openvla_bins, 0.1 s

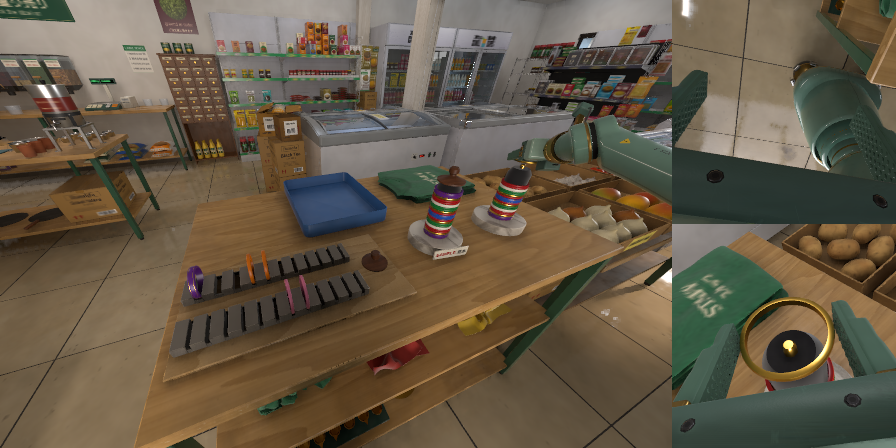R 542 -189 633, 23 -14 96, 97 13 -21, 70. L -456 123 160, 0 83 55, 94 -19 28, 110. Base. Head -20 34. Camera 421, 0 -83 -56

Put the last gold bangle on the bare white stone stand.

128 130 129 128 128 128 140 128 128 128 128 128 128 255 128 128 128 128 128
